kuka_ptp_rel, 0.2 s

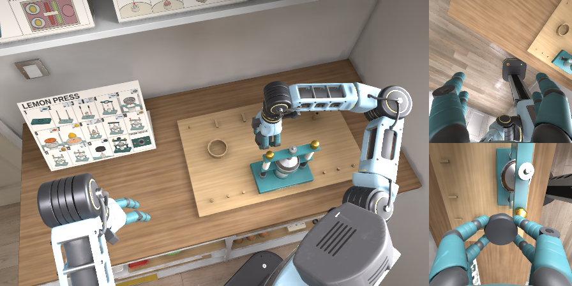R joints 123 62 -108 115 -72 94 81, 418 -248 1133, 2 0 -100, -87 49 -1, 36, tips 19 -26 130, 19 27 131, -19 28 131, -19 -26 130. L joints 160 35 -129 74 -42 115 -61, 412 261 1386, 0 0 -100, 0 -100 0, 112, tips 19 66 131, 19 -66 131, -19 -66 131, -19 66 131. Torso joints 756. Base. Camera 173 210 2047, 33 -32 -89, -69 -72 0

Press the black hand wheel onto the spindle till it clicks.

R: PTP_REL {A1 2.46, A2 10.06, A3 1.74, A4 7.26, A5 0.32, A6 5.19, A7 -0.93}
R: GRIP(21.6)
L: PTP_REL {A1 -0.07, A2 -0.04, A3 -0.01, A4 -0.08, A5 -0.01, A6 0.00, A7 -0.05}
